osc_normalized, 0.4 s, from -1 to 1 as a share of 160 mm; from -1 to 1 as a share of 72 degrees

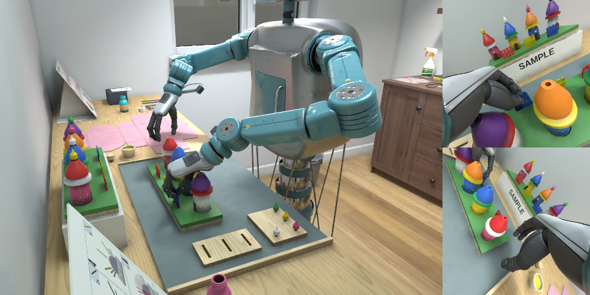R 488 -78 125, 1 -1 -100, 87 50 0, 60, tips 15 9 124, 21 84 126, 4 84 125. L 546 229 74, 15 -33 -93, -99 -5 -14, 0, tips 16 -41 124, 22 -54 125, 5 -55 126. Base. Camera 753 1011 520, -37 -85 -37, -92 40 -1

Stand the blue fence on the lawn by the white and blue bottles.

[0.000, 0.000, 0.000, 0.000, 0.000, 0.000, -0.25, 0.000, 0.000, 0.000, 0.000, 0.000, 0.000, 0.000, 0.000, 0.000, 0.018, 0.000, -0.006, 0.000, 0.000, 0.000, 1.00, 0.000, 0.000, 0.000, 0.000, 0.000, 0.000, 0.000, 0.000, 0.000, 0.000, 0.000, 0.000]
